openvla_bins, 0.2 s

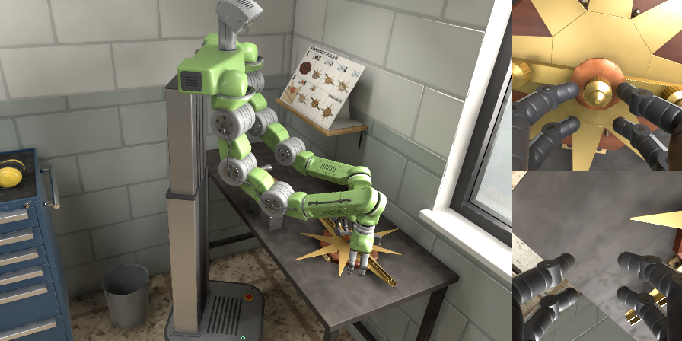R 329 314 1383, -5 87 48, 26 -45 85, 38, tips 18 -27 146, 18 27 146, -18 27 147, -18 -26 146. L 353 249 1613, -5 87 48, 56 42 -71, 32, tips 19 24 146, 18 -24 146, -18 -24 146, -18 24 146. Base. Camera 1864, 5 -88 -48

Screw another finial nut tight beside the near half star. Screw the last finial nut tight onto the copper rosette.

128 128 128 128 128 128 77 128 128 128 128 128 128 128 128 128 128 128 128 133 130 125 132 50 86 65 128 128 128 128 128 128 128 128 128 128 128 128 128 128 128
